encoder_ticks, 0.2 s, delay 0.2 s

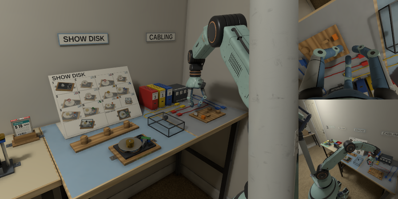R joints 32 42 67 6 72 -71, 471 -309 86, -14 9 -99, 80 60 -6, 26, tips 0 -24 147, 17 10 147, -17 10 147. Torso joints 212. Base. Camera -146 457 464, 75 -56 -35, -60 -80 0
2416,2527,2815,2111,2864,1238,26,0,-24,147,17,10,147,-17,10,147,212,0,0,2048

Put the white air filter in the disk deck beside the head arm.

2436,2592,2743,2106,2870,1280,12,0,-17,145,10,6,143,-10,6,143,212,0,0,2048
